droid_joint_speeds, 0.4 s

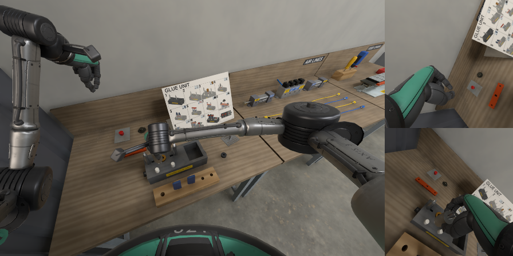R joints 72 13 -95 106 35 -75 75, 379 125 203, 0 -1 -100, 90 43 0, 26, tips 15 25 125, 25 67 125, 6 66 125, -10 43 56, -22 41 51. L joints 41 30 -6 108 24 -106 -3, 521 321 400, 3 26 -97, -99 14 0, 0, tips 15 -38 124, 16 -56 125, 7 -43 75, -10 -40 66, -22 -39 60. Torso joints 419. Base. Head -2 47. Camera 82 -2 658, 68 -2 -74, -3 -100 0

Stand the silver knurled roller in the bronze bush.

[-0.05, -0.15, -0.02, -0.48, -0.02, 0.16, -0.02, 0.88, 0.000, 0.000, 0.000, 0.000, 0.000, 0.000, 0.000, 0.000, 0.000, 0.000, 0.000, 0.000, 0.000, 0.000, 0.000, 0.00, 0.00, 0.00, 0.01, 0.00, -0.01, 0.00, 1.00, 0.000, 0.000, 0.000, 0.000, 0.000, 0.000, 0.000, 0.000, 0.000, 0.000, 0.000, 0.000, 0.000, 0.000, 0.000, -0.002, 0.000, 0.000, 0.000, 0.00, 0.00]
